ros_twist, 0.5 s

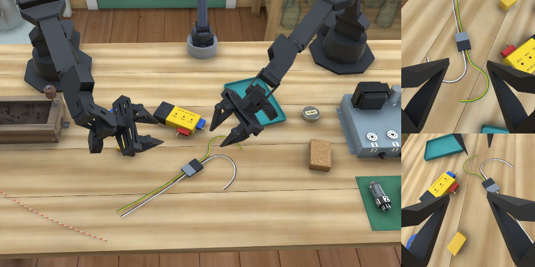R 441 -166 918, -22 71 -67, 98 17 -14, 57. L 436 -3 880, 23 -60 -77, -94 -33 -3, 57. Camera 1097 -137 1737, -62 8 -78, 10 99 2

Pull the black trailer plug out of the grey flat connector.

right_twist: {linear: {x: 0.096, y: 0.081, z: -0.092}, angular: {x: -0.36, y: -0.22, z: 0.44}}
right_gripper: {position: 0.057}
left_twist: {linear: {x: 0.042, y: -0.095, z: -0.046}, angular: {x: 0.36, y: -0.01, z: 0.13}}
left_gripper: {position: 0.057}
